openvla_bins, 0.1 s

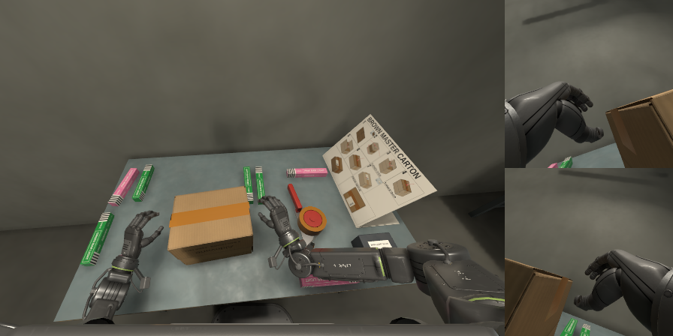R 29 135 630, -61 -26 75, 1 -95 -32, 40, tips 13 13 104, 18 65 105, 4 65 105, -10 66 102, -23 68 91. L -304 173 598, 38 -37 85, 15 93 34, 40, tips 13 -13 104, 18 -65 105, 3 -66 105, -10 -67 102, -23 -68 92. Base. Head 0 50. Camera 763, 0 -64 -77

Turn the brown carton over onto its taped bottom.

128 133 134 128 128 128 127 128 128 128 128 128 128 128 128 128 128 128 128 128 128 128 128 133 134 128 128 128 127 128 128 128 128 128 128 128 128 128 128 128 128 128 128 128 128 128 128 128 128
